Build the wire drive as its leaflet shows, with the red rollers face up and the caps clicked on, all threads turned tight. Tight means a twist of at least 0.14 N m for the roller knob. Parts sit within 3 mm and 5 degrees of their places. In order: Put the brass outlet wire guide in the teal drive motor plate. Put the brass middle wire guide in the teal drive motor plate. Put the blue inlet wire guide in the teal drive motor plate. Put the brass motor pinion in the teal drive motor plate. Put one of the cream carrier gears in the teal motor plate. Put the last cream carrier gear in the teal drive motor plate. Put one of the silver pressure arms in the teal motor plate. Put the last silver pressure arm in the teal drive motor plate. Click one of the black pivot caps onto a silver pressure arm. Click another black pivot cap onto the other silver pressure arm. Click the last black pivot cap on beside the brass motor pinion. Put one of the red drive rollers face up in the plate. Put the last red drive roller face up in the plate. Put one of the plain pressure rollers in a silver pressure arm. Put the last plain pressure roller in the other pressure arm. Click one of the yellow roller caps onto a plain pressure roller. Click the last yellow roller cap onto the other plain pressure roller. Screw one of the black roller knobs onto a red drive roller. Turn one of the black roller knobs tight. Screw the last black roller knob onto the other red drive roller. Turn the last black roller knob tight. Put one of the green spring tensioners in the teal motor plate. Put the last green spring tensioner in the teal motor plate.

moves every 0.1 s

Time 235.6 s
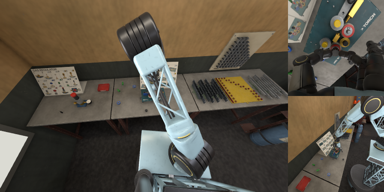C555 R523699396500600500557500418017t500477659i530600675m500518661r470594676e502537331

R500500500500504500500
R500500500500505500500
R500500500500505500500
hold
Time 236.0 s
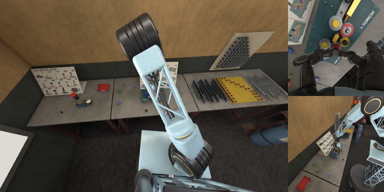C555 R523699396500600500553501415017t500477659i530600675m500518661r470594676e501537331

R499500500500502500500
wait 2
Rt500507496m500488494
R500499500t500501500m500499500
Rt500499500m500501500
hold
R500499500t500498500m500502500
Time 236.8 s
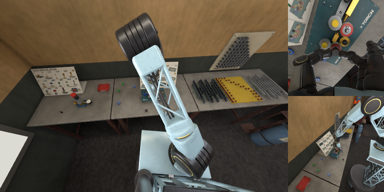C555 R523699396500600500552501414018t500477659i530600675m500518661r470594676e501537330

R500497500t500497500i500507496m500504500r500509496
R500492500500499500500t500497499i500515491m500505499r500519490
R500486498500495500500t500499499i500519487r500522486
R497483490500484500500i500515488r500518487
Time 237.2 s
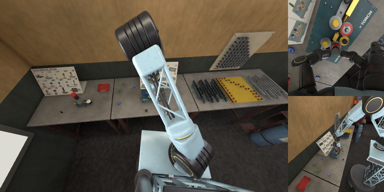C555 R523696396500600500554501416025t500474658i530614666m500523660r470611668e502535328

R495484482500471500500i500509492r500512491
R493487476500460500500i500509492r500508494
R492490474500453500500
R492493475500449500500i500509492
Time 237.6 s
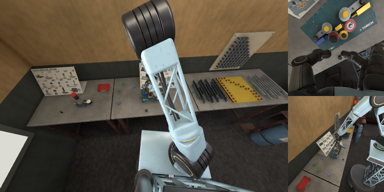C555 R520691387500600501589501455026t500474658i530620661m500524660r470624658e510526322

R493495477499448500500i500505496m500499500
R494496478499448500500i500505496r500500499
R493496478499448500500i500502498
R493497479500448501500r500502498
